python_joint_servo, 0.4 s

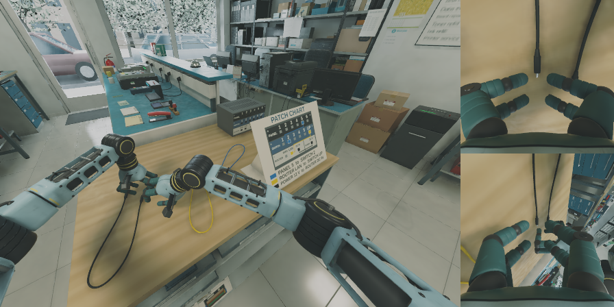R joints 65 -4 -70 78 63 -56 -23, 465 252 935, 16 73 -67, -18 68 71, 23, tips 19 -20 131, 19 19 131, -19 19 131, -19 -19 131. L joints 64 51 -59 75 72 -96 -57, 547 364 859, 0 0 -100, -25 97 0, 23, tips 19 20 109, 19 -19 109, -19 -20 109, -19 20 109. Torso joints 642. Base. Camera 141 4 1357, 80 2 -60, 2 -100 0
right.servo_j([1.131, -0.073, -1.223, 1.358, 1.105, -0.970, -0.409])
right.gripper.move(0.023)
right.move_thumb(0.019, -0.020, 0.131)
right.move_index(0.019, 0.019, 0.131)
right.move_middle(-0.019, 0.019, 0.131)
right.move_ring(-0.019, -0.019, 0.131)
left.servo_j([1.118, 0.894, -1.026, 1.312, 1.253, -1.668, -0.989])
left.gripper.move(0.023)
left.move_thumb(0.019, 0.020, 0.109)
left.move_index(0.019, -0.019, 0.109)
left.move_middle(-0.019, -0.020, 0.109)
left.move_ring(-0.019, 0.020, 0.109)
torso.move(0.642)
base.move(0.000, 0.000, 0.000)

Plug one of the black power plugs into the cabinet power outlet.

right.move_index(0.019, 0.020, 0.131)
right.move_middle(-0.019, 0.020, 0.131)
left.servo_j([1.079, 0.882, -1.035, 1.290, 1.236, -1.615, -0.999])
left.move_index(0.019, -0.020, 0.109)
